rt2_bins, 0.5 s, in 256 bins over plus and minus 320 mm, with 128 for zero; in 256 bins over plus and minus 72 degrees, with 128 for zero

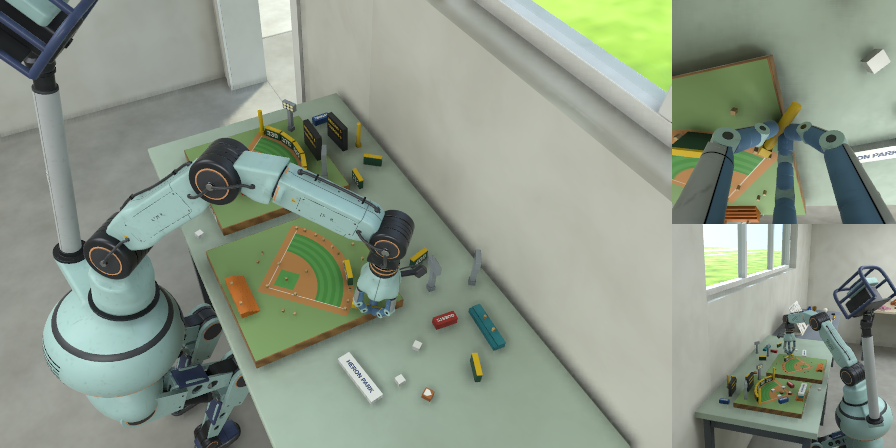R 338 -453 48, -7 9 -99, -80 -60 0, 4, tips 0 -16 146, 7 5 145, -4 4 145. Base. Camera -184 -1012 1154, 41 54 -74, 79 -61 -1

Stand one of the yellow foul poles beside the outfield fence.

0 128 128 148 131 123 133 255 128 128 128 128 128 128 128 128 128 128 128 128
